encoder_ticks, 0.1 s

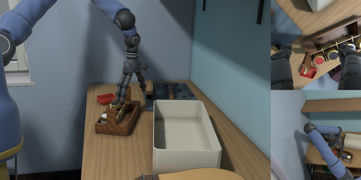R joints -28 133 -122 122 52 21 -22, -132 -781 114, -1 1 -100, -24 97 1, 152, tips 0 -90 178, 15 89 178, -15 89 178. Torso joints 546. Base. Camera -1210 -4 616, 76 -56 -34, -60 -80 -1
1724,3562,662,3435,2644,2289,1798,152,0,-90,178,15,89,178,-15,89,178,546,0,0,2048

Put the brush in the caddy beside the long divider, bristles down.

1716,3562,710,3364,2642,2309,1782,152,0,-92,177,15,90,178,-15,90,178,546,0,0,2048
